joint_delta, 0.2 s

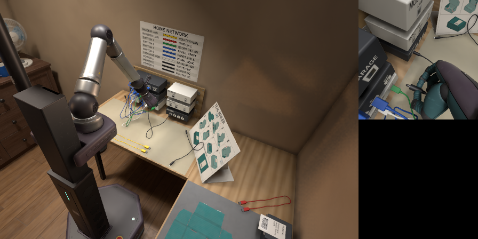R joints -20 52 -21 104 -24 9 128, 576 -15 134, 35 33 -88, 8 -94 -32, 0, tips 18 35 106, 18 56 109, 7 45 63, -10 43 56, -22 42 51. Torso joints 782. Base. Camera -411 -650 997, 71 29 -64, 45 -89 9

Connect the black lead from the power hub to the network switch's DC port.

R510528527428498564548500t503517490i505483487m500500500r500500500l500500500
